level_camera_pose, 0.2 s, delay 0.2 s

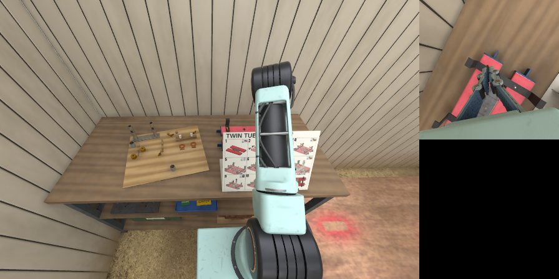R 340 630 700, 22 95 22, 71 0 -70, 3. Base. Head -2 48. Camera 728, 0 75 66, 100 0 0
R585657425522595522571500430003 B500500500 E500500

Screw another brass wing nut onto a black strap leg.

R583664424522595522571500430000
